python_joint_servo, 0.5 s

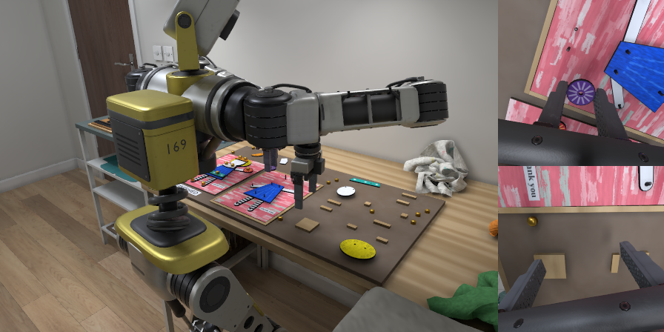R joints 93 38 -113 130 78 -73 -14, 301 -118 70, 0 0 -100, 96 29 0, 94. L joints 91 31 -108 110 84 -73 5, 388 94 71, 1 0 -100, -96 -27 -1, 34. Torso joints 390. Base. Camera -427 -668 555, 63 67 -40, 72 -70 -3
right.servo_j([1.624, 0.665, -1.970, 2.266, 1.361, -1.267, -0.245])
right.gripper.move(0.094)
left.servo_j([1.594, 0.547, -1.886, 1.918, 1.473, -1.274, 0.087])
left.gripper.move(0.034)
torso.move(0.390)
base.move(0.000, 0.000, 0.000)

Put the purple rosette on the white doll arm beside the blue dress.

right.servo_j([1.628, 1.022, -2.017, 2.397, 1.292, -1.285, 0.274])
left.servo_j([1.568, 0.622, -1.940, 2.192, 1.344, -1.270, 0.185])
left.gripper.move(0.029)
